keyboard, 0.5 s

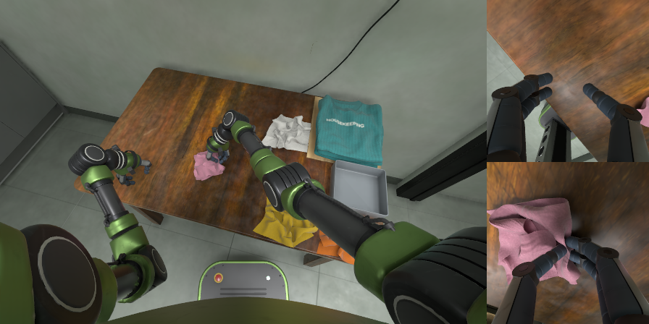R -108 840 492, -7 100 -2, 94 7 33, 0, tips 0 -10 146, 12 5 147, -12 6 147. L -402 767 378, -9 99 8, 80 2 60, 44, tips 0 31 146, 12 -30 147, -12 -30 147. Base. Head 0 60. Camera 859, 0 87 50, 100 0 0

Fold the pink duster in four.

R> d1 r45 i5 l4
